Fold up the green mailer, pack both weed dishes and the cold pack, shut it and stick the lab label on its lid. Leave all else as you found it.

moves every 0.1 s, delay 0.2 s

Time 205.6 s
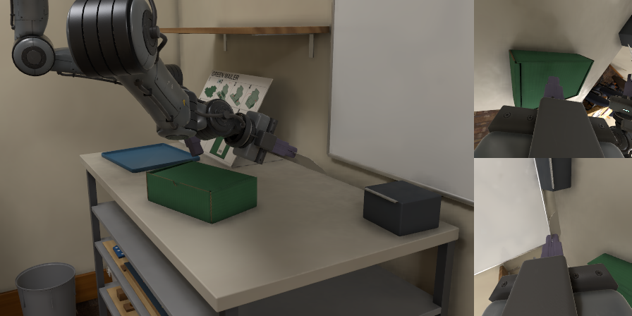C515 R524570511575542550464591477000e458506411 L472582557538585464562448441000e372518564

R454500519500494500500
R454500520500494500500
R455500519500494500500e485502508
R455501519500494500500e486502508
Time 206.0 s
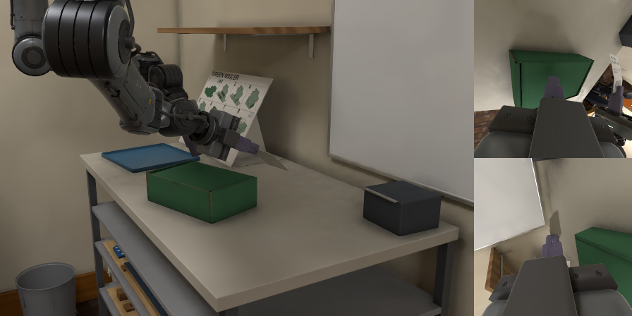C515 R501569521570543557467590473000e447507414 L472582557538585464562448441000e372518564

R455500519501494500500e484502509
R454500519500494500500e482502510
R457500517500495500500e484501510
R474500511500497500500
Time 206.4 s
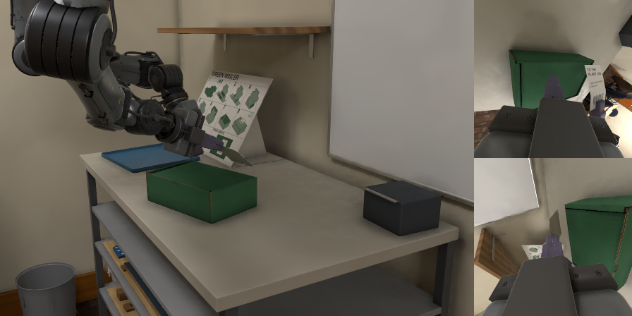C515 R481570530565542563470591471000e440508418 L472583557538585464562448441000e372518564

R492501504
hold
hold
hold
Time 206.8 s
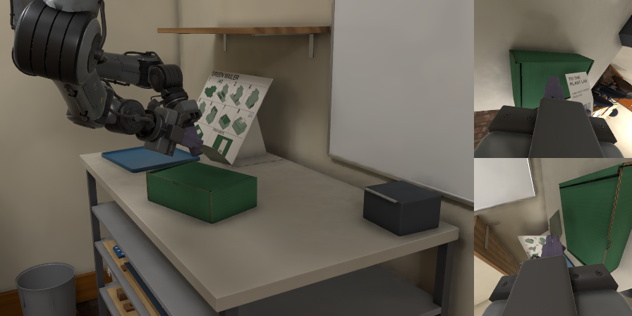C515 R474570533563542565470591470000e437508420 L472582557538585464562448441000e372518564

hold
R501500499
hold
hold
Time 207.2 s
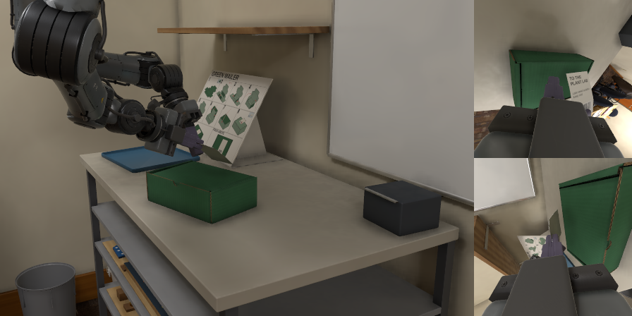C515 R475570533563542565470591470000e437508420 L472582557538585464562448441000e372518564

hold
R500508500
R500517501
R498520500
R496520497 L502500498
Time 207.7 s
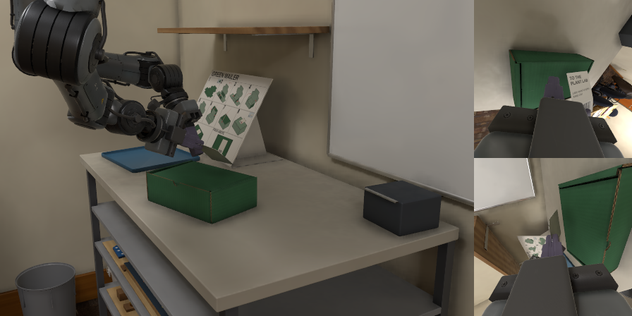C515 R475571533563542565470591470000e437509421 L472582557538585464562448441000e372518564

R495520495 L512501488
R495519494 L522502478
R496519495 L527502473
R496518496500500500510 L526503474
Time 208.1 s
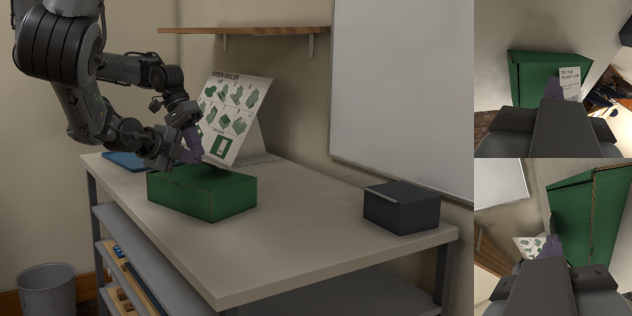C515 R473580532563542565470591470000e436510424 L474583555538585464562448441000e374518563

R497510498500500500508 L520513480
R499502499500500500513 L513522487
R500498500 L506519493
R500497500 L502510498
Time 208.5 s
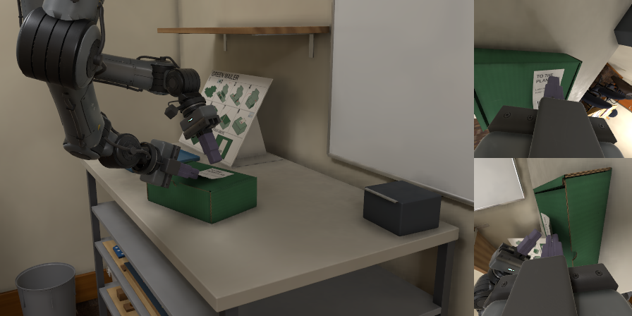C515 R472587530563542565471591470000e435510427 L485586544537585464562448441000e382519559

L500508499
R498498496 L499506499
R490496481 L496500496
R483493466e498487473 L493494492
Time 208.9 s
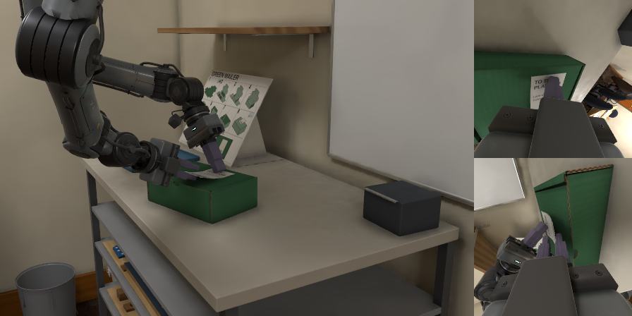C515 R471586530563542565471591470013e435510426 L486589542538585463561447441000e383519559

R493489458 L488493486
R512485458 L488496486
R524484459 L490503489
R525485459 L491508491
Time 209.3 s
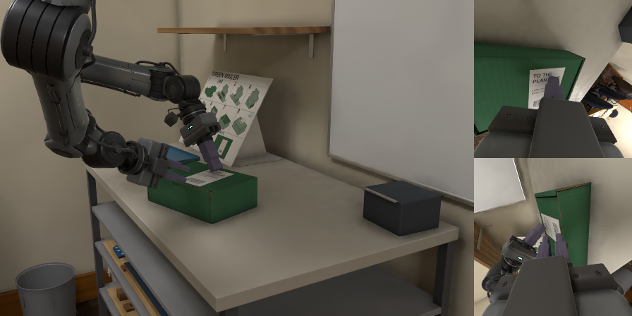C515 R467583518563542565470591470013e435505416 L483588539537585464562448441000e380519558

R525486459e525478466 L494509495
R523486463 L498508499
R515491477500500500500 L499508500
L498506499
